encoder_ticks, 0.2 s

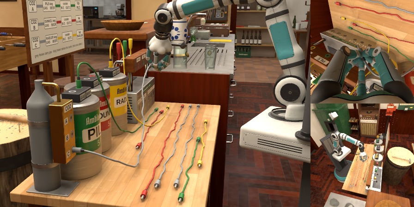R joints -13 10 96 -22 60 -50, 629 46 273, 31 -26 -91, 35 93 -15, 10, tips 0 -12 142, 12 -4 143, 10 9 143, -9 9 143, -11 -4 143. Torso joints 513. Base. Camera -281 1355 547, 56 -79 -27, -82 -58 0
1903,2167,3139,1797,2734,1484,10,0,-12,142,12,-4,143,10,9,143,-9,9,143,-11,-4,143,513,0,0,2048

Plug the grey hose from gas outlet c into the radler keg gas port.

1894,2159,3099,1855,2746,1542,0,0,-6,139,-1,0,135,-1,-2,134,1,-2,134,3,1,134,513,0,0,2048
